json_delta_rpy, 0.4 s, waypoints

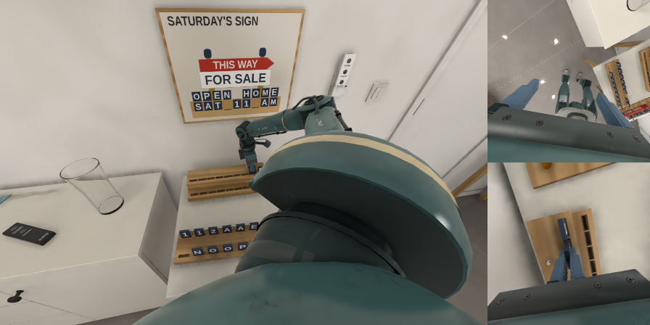R 361 -604 109, -12 -11 -99, -67 74 0, 7. L 383 163 541, 0 0 -100, 0 -100 0, 110. Base. Head -58 40. Camera 74 -72 649, 41 -65 -64, -85 -53 0

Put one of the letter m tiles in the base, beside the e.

{"right": {"position": {"x": -3.4, "y": -2.1, "z": -8.0}, "rotation": {"roll": 3.9, "pitch": -4.7, "yaw": -0.2}, "grip": 0.00}, "left": {"position": {"x": 0.3, "y": 0.1, "z": -0.2}}, "base": {"forward": -0.3, "left": 0.0, "turn_left": 0.0}, "head": {"pan": 0.1, "tilt": 0.0}}
